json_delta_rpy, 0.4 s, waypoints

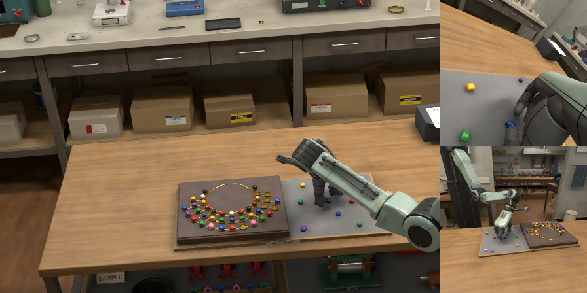R 654 124 21, 0 0 -100, 44 -90 0, 11, tips 22 35 129, 23 78 131, 8 52 88, -14 49 79. Camera -637 890 1216, 78 -28 -56, -38 -92 -7

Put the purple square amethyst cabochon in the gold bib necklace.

{"arm": {"position": {"x": 0.0, "y": 0.1, "z": 4.8}, "rotation": {"roll": 0.0, "pitch": 0.1, "yaw": 0.0}, "thumb": {"thumb_x": 0.1, "thumb_y": -0.2, "thumb_z": -0.2}, "index": {"index_x": 0.0, "index_y": -1.1, "index_z": 0.0}, "middle": {"middle_x": 0.0, "middle_y": 0.5, "middle_z": 0.8}, "ring": {"ring_x": 0.0, "ring_y": 0.1, "ring_z": 0.3}}}
